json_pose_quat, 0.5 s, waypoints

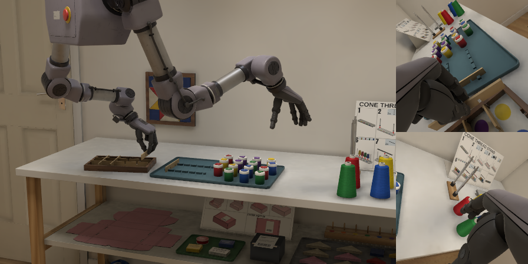R 576 -267 262, 0 0 -100, 100 0 0, 96, tips 15 -12 123, 26 105 124, 5 106 125, -16 106 122, -40 102 103. L 388 351 73, 6 -6 -100, -65 75 -9, 0, tips 14 -42 124, 21 -54 126, 5 -54 125, -12 -42 56, -28 -40 51. Base. Camera -706 -1612 610, 56 81 -20, 82 -57 0
{"right": {"position": [0.576, -0.267, 0.262], "rotation": [0.001, -0.707, -0.707, 0.000], "gripper": 0.096, "thumb": [0.015, -0.012, 0.123], "index": [0.026, 0.105, 0.124], "middle": [0.005, 0.106, 0.125], "ring": [-0.016, 0.106, 0.122], "little": [-0.040, 0.102, 0.103]}, "left": {"position": [0.388, 0.351, 0.073], "rotation": [0.017, -0.349, 0.936, -0.040], "gripper": 0.000, "thumb": [0.014, -0.042, 0.124], "index": [0.021, -0.054, 0.126], "middle": [0.005, -0.054, 0.125], "ring": [-0.012, -0.042, 0.056], "little": [-0.028, -0.040, 0.051]}, "base": [0.000, 0.000, 0.000]}

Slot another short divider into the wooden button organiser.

{"right": {"rotation": [0.000, -0.707, -0.707, 0.000]}, "left": {"position": [0.330, 0.411, 0.065], "rotation": [0.018, -0.373, 0.927, -0.040], "thumb": [0.021, -0.079, 0.104], "index": [0.019, -0.032, 0.115], "middle": [0.005, -0.038, 0.115], "ring": [-0.012, -0.043, 0.056], "little": [-0.027, -0.040, 0.051]}}
